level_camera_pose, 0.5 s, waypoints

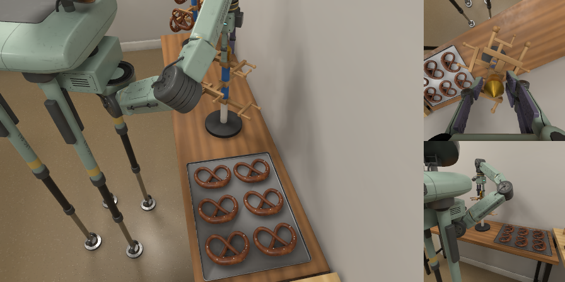R 47 530 872, 0 100 0, 26 -1 97, 46. Base. Camera 871, 0 74 67, 100 0 0
R512632468500600500526499597046 B500500500

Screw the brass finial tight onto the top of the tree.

R512632468500600501474499596021
